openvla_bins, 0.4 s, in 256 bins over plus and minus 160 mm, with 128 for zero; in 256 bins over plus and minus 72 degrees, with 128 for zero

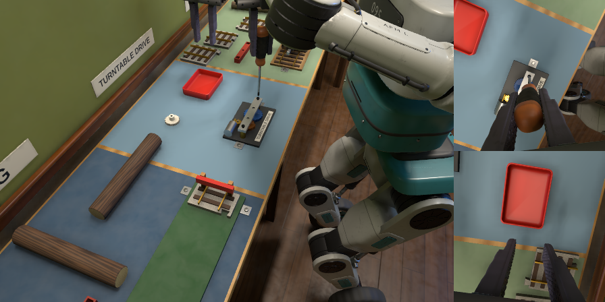R -67 -343 1039, 2 68 73, -93 -26 27, 40. L 86 -256 854, 2 68 74, 99 -13 9, 29. Base. Camera 1455, -2 -68 -73

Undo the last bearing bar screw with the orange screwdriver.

128 128 128 128 128 128 80 128 128 129 129 187 192 0 128 128 128
